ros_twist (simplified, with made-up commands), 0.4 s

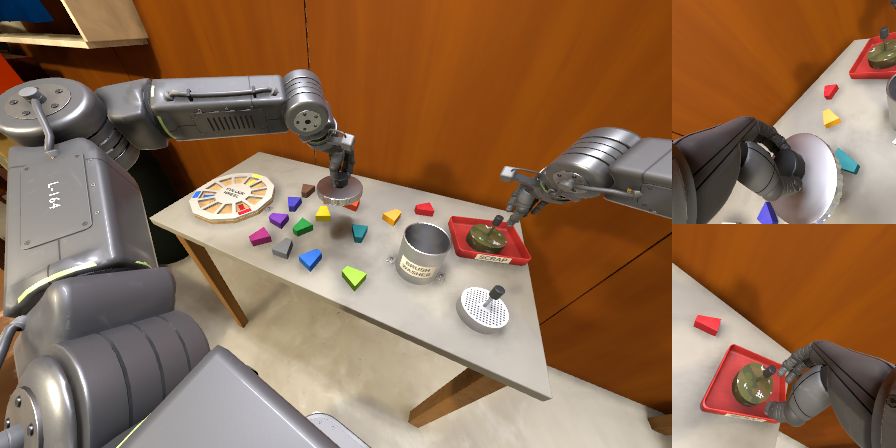R 641 -82 152, 5 2 -100, 100 0 5, 34, tips 13 15 104, 18 62 105, 3 62 105, -10 58 102, -23 60 92. L 518 277 192, 0 1 -100, -100 -1 0, 33, tips 12 -17 104, 18 -62 106, 3 -63 106, -10 -55 102, -23 -57 92. Base. Camera 125 45 466, 62 39 -68, 53 -85 0

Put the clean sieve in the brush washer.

right_twist: {linear: {x: -0.239, y: -0.014, z: -0.003}, angular: {x: -0.01, y: 0.04, z: 0.00}}
right_gripper: {position: 0.036}
right_thumb: {thumb_x: 0.000, thumb_y: 0.000, thumb_z: 0.000}
right_index: {index_x: -0.003, index_y: -0.001, index_z: 0.001}
right_middle: {middle_x: 0.000, middle_y: 0.000, middle_z: 0.000}
right_ring: {ring_x: 0.000, ring_y: 0.008, ring_z: 0.000}
right_little: {little_x: 0.000, little_y: 0.010, little_z: 0.000}
left_twist: {linear: {x: 0.000, y: 0.000, z: 0.000}, angular: {x: 0.00, y: 0.00, z: 0.00}}
left_gripper: {position: 0.018}
left_thumb: {thumb_x: 0.004, thumb_y: -0.001, thumb_z: -0.001}
left_index: {index_x: -0.002, index_y: 0.003, index_z: -0.003}
left_middle: {middle_x: 0.000, middle_y: 0.000, middle_z: 0.000}
left_ring: {ring_x: 0.000, ring_y: 0.000, ring_z: 0.000}
left_little: {little_x: 0.000, little_y: 0.000, little_z: 0.000}
cmd_vel: {linear: {x: 0.000, y: 0.000}, angular: {z: 0.000}}
